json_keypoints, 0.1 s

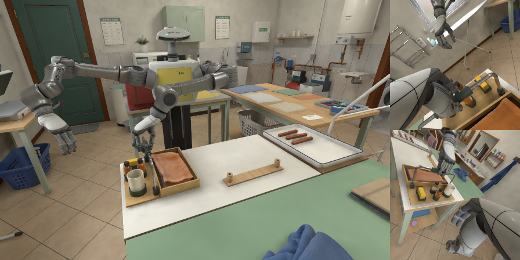R 600 -504 967, 0 0 -100, 70 71 0, 42, tips 14 22 134, 25 80 136, 7 80 136, -11 80 132. L 647 -186 949, 1 2 -100, -16 99 2, 12, tips 16 -37 135, 26 -65 136, 6 -65 135, -12 -36 108. Base. Camera 1399 -105 1344, -90 15 -41, 18 98 -3
{"right": {"points": [599.6, -504.2, 1087.0, 578.2, -526.5, 966.9, 621.7, -482.1, 967.0], "thumb": [13.8, 21.6, 134.3], "index": [24.7, 80.1, 135.7], "middle": [7.0, 79.8, 135.5], "ring": [-11.2, 80.2, 131.5]}, "left": {"points": [646.0, -188.6, 1068.6, 644.5, -169.7, 949.0, 649.8, -201.7, 948.2], "thumb": [16.2, -36.8, 135.0], "index": [26.0, -65.2, 135.9], "middle": [6.4, -65.5, 135.0], "ring": [-11.7, -35.9, 107.7]}, "base": [0.0, 0.0, 0.000]}

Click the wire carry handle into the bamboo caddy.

{"right": {"points": [600.9, -504.0, 1086.6, 579.3, -526.4, 966.6, 622.9, -482.0, 966.7], "thumb": [14.1, 21.7, 134.3], "index": [24.7, 79.6, 135.7], "middle": [6.9, 79.3, 135.5], "ring": [-11.1, 80.3, 131.5]}, "left": {"points": [647.5, -185.9, 1054.8, 644.1, -172.6, 935.1, 647.4, -192.3, 934.5], "thumb": [22.7, -66.4, 122.0], "index": [24.5, -57.2, 133.4], "middle": [6.0, -57.4, 131.9], "ring": [-11.4, -43.0, 114.7]}}
